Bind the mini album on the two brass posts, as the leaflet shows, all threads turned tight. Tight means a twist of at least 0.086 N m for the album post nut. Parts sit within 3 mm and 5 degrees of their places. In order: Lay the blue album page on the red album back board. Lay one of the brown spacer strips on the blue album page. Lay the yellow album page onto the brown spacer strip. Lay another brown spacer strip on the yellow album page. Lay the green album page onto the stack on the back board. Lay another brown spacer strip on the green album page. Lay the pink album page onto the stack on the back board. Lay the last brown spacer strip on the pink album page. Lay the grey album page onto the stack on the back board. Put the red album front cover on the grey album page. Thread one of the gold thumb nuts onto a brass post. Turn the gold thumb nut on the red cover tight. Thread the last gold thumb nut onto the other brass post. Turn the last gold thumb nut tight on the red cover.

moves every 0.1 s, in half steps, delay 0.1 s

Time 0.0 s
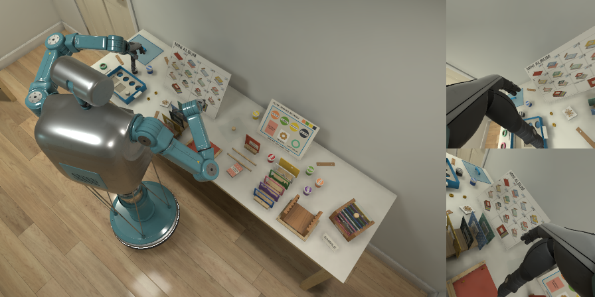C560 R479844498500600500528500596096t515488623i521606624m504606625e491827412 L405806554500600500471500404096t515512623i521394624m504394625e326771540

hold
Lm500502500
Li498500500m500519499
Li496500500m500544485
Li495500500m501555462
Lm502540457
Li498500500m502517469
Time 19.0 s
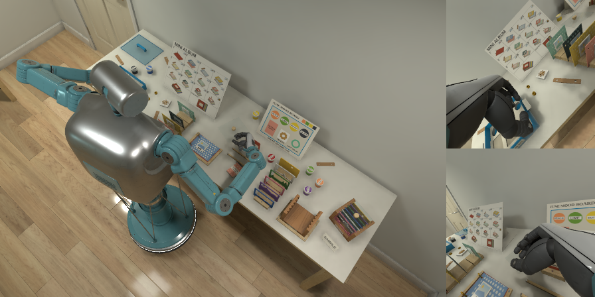C560 R526861472429557542551500586012t515534624i521560626m504560625e505830374 L371865549500600500426500432015t517474607i517431608m506457574e295779510

hold
hold
L505502504502504503500
L514506508504512507500
L526510513506520510500
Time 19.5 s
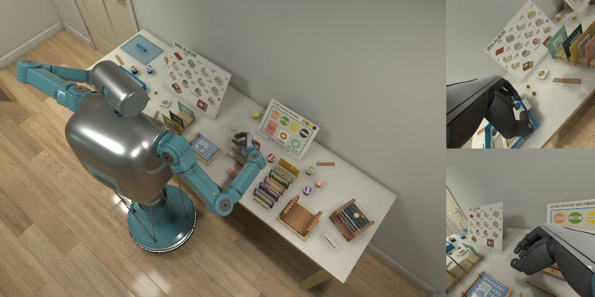C560 R526861472429557542551500586012t515534624i521560626m504560625e505830374 L372866549498600501425499434015t517474607i517431608m506457574e296780512

L537514513506528515500
L549518514507534517500e534538540
L561520509507538517500e542554541
L569524500504542516500e546568536
L576522492501544511500e548576528
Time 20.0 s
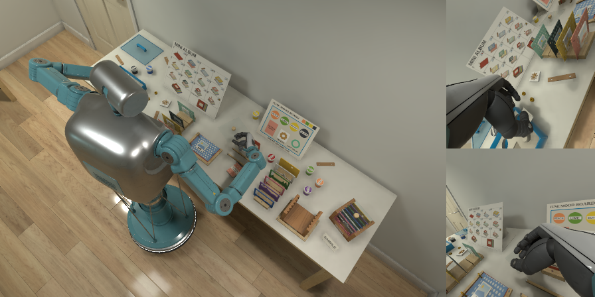C560 R527861472429557542551500586012t515534624i521560626m504560625e505830374 L384870552486599509409491459015t517474607i517431608m506457574e306793522

L577522482498546508500e548584516
L572522473495544503500e548588503
L566520467492542498500e545588490
L557518463489540493500e541586479
L546516463488534491500e536578470
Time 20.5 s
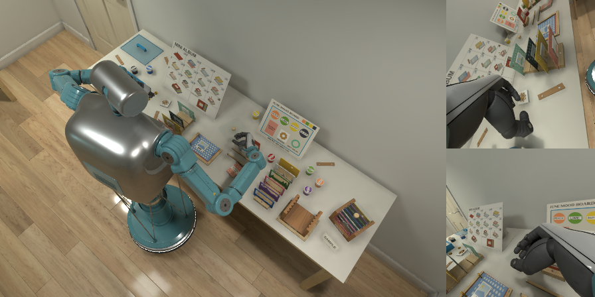C560 R527861472429557542551500586012t515534624i521560626m504560625e505830374 L403876546487599510401487498015t517474607i517431608m506457574e318816522

L533514465487528489500e530568467
L524512470489524488500e524554466
L517510477491518489500e518542471
L510506485495512491500e511528480
L505502493497506495500e506514490
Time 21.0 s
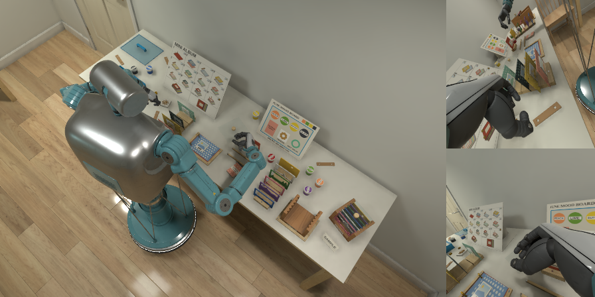C560 R527861472429557542551500586012t515534624i521560626m504560625e505830374 L410879538499600501402498521015t517474607i517431608m506457574e324829514

hold
L502500499
hold
L500500500
L500506500
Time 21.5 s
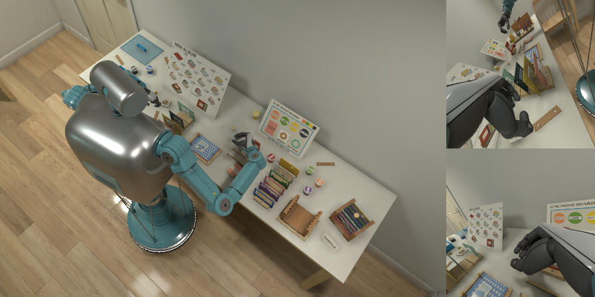C560 R527861472429557542551500586012t515534624i521560626m504560625e505830374 L411879537500600500403500522015t517474607i517431608m506457574e324829514

L499524498
L499542498
L498556501
L498562501
L500560500
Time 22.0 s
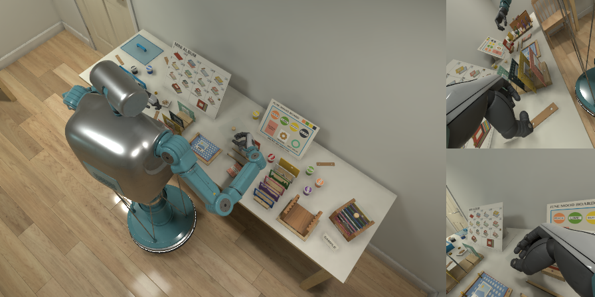C560 R527861472429557542551500586012t515534624i521560626m504560625e505830374 L411889537500600500403500522015t517474607i517431608m506457574e326833511

L500552500500500500500
L500542500
L500528500
L500514500
L500504500
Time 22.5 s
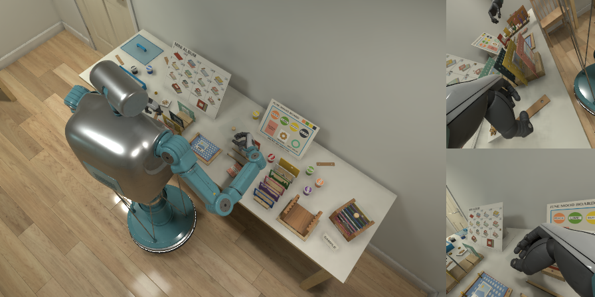C560 R527861472429557542551500586012t515534624i521560626m504560625e505830374 L411900537500600500403500522015t517474607i517431608m506457574e329835510

hold
hold
L500516500
L500534500
L500536500
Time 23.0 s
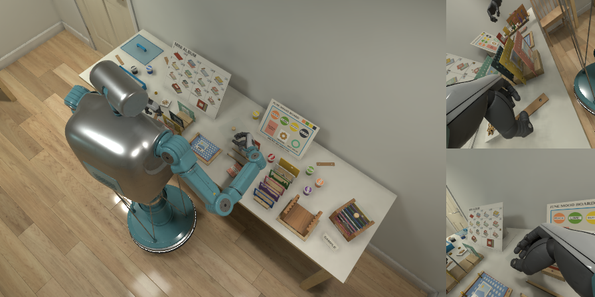C560 R527861472429557542551500586012t515534624i521560626m504560625e505830374 L411904537500600500403500522015t517474607i517431608m506457574e330836509

L500528500
L500516500
hold
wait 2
L500502500
L500504500
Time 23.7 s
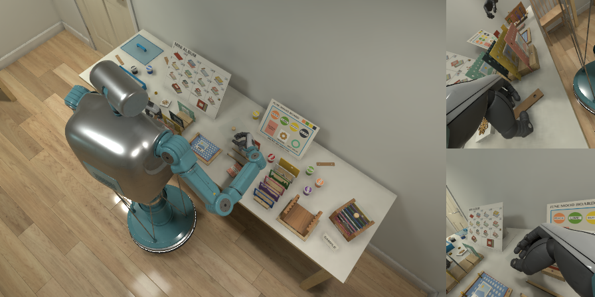C560 R527861472429557542551500586012t515534624i521560626m504560625e505830374 L411908537500600500403500522015t517474607i517431608m506457574e332838508

L500506500
L500506500
L500506500
L500506500
L500506500
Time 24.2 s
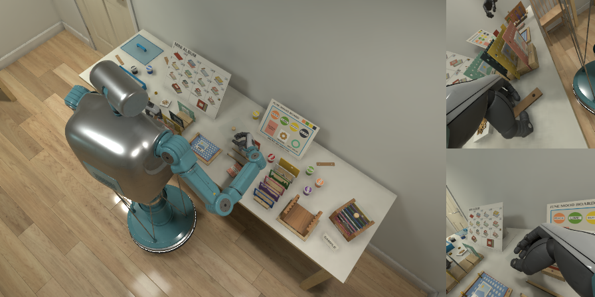C560 R527861472429557542551500586012t515534624i521560626m504560625e505830374 L411909537500600500403500522015t517474606i517431607m506457574e332838508

L500500500
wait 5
Lt501495500i500504501
L498500501
Li501505500
Li501505500
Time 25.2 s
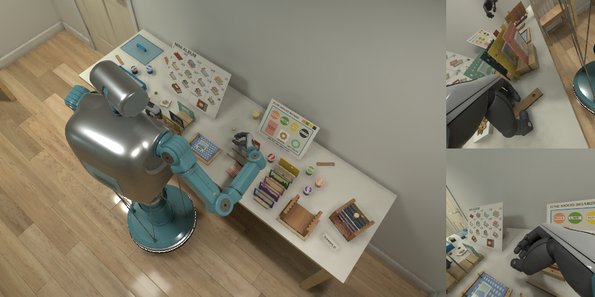C560 R527861472429557542551500586012t515534624i521560626m504560625e505830374 L411909537500600500403500522010t518470607i517435608m506457574e332838508

Lt500499500i501505500
Lt500498500i500505500
Lt500501499i500501499
L500502500t500499498i500502498m500500498
Lt500498498m500500497
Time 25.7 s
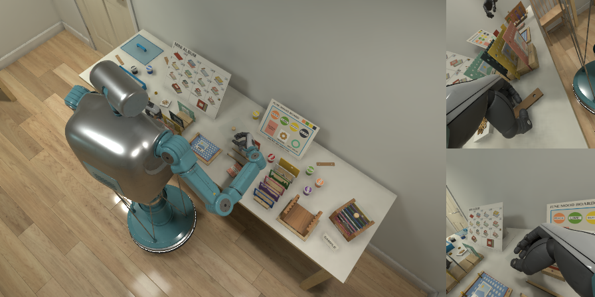C560 R527861472429557542551500586012t515534624i521560626m504560625e505830374 L411909537500600500403500522008t517470606i518439607m506457574e332838508

Lt500496499i500503499m500500497
Lt500497499m500500497
Lm500500497
Li501504499m500500497
L500496500m500500497
